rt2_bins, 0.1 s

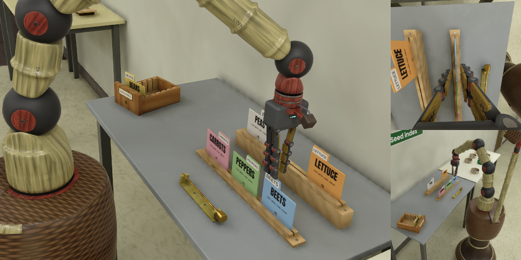R 297 -524 160, 0 1 -100, -83 56 0, 22. Base. Camera -656 -765 775, 79 39 -48, 46 -89 4

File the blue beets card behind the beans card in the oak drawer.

0 128 128 129 128 128 128 213 128 128 128
